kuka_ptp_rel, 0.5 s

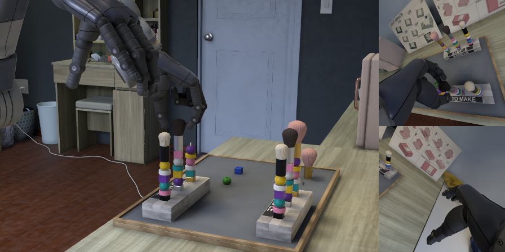R joints 0 28 12 119 2 -111 -12, 460 -245 1097, 0 0 -100, 100 0 0, 96, tips 15 -12 123, 21 106 124, 4 106 125, -13 107 122, -28 104 102. L joints 28 30 -82 111 -6 -107 77, 416 75 977, 0 0 -100, -91 -41 0, 32, tips 15 -23 124, 24 -70 125, 7 -70 126, -10 -40 66, -21 -39 60. Torso joints 698. Base. Camera 822 -856 1198, -37 90 -22, 92 38 1

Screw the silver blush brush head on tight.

R: PTP_REL {A1 0.03, A2 0.01, A3 0.02, A4 -0.06, A5 0.02, A6 0.03, A7 -0.03}
L: PTP_REL {A1 -0.08, A2 0.06, A3 0.04, A4 -0.06, A5 0.05, A6 -0.01, A7 0.04}
L: GRIP(22.6)
L: SET_thumb({thumb_x 0.0, thumb_y -4.9, thumb_z 0.0})
L: SET_index({index_x 0.0, index_y 3.1, index_z 0.0})
L: SET_middle({middle_x 0.0, middle_y 6.0, middle_z -1.0})
